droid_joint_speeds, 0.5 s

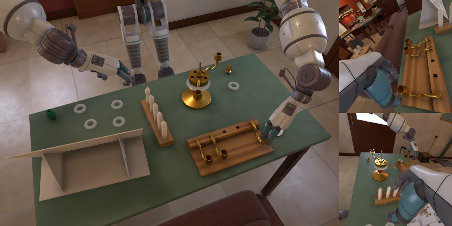R joints 124 66 -136 109 -44 40 136, 535 -264 261, -28 17 -94, 49 87 1, 64, tips 22 16 153, 33 100 155, 9 100 154. L joints 87 32 -98 46 125 -48 -60, 878 255 122, -3 1 -100, -53 85 2, 45, tips 21 -26 153, 34 -91 155, 9 -90 155. Torso joints 550. Base. Camera 1267 -291 941, -58 20 -79, 32 95 0

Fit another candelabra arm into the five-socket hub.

[0.00, 0.00, 0.00, 0.00, 0.00, 0.00, 0.00, 0.47, 0.000, 0.000, 0.000, 0.000, 0.000, 0.000, 0.000, 0.000, 0.000, -0.10, -0.07, 0.07, -0.13, -0.01, 0.01, -0.09, 0.63, 0.000, 0.000, 0.000, 0.000, 0.000, 0.000, 0.000, 0.000, 0.000, 0.000, 0.000, 0.000, 0.000]
